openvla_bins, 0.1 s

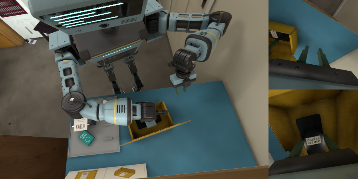R 80 174 755, 10 37 92, 33 86 -38, 69. L 250 8 688, 20 65 73, 94 -34 4, 32. Base. Camera 798, -9 -38 -92

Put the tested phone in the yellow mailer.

128 129 131 128 128 128 140 128 128 128 128 128 128 74 128 128 128
